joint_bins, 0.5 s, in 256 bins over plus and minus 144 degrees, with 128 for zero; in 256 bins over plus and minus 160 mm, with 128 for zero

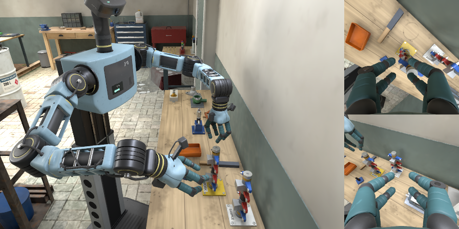R joints 29 63 -16 92 101 -64 46, 572 -321 340, 52 61 -60, 77 -64 1, 27, tips 19 -22 131, 19 22 131, -19 23 131, -19 -22 131. L joints 81 14 -82 70 79 -92 -156, 542 42 251, 0 0 -100, 86 -51 0, 24, tips 18 20 131, 19 -20 131, -19 -20 131, -19 21 131. Torso joints 818. Base. Camera 718 -801 800, -37 81 -46, 91 41 -1

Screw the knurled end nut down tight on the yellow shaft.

147 111 110 123 115 111 128 31 128 133 126 128 119 125 128 120 125 128 136 125 126 150 131 147 130 126 143 55 128 128 128 128 128 128 128 128 128 128 128 128 128 128 128 128
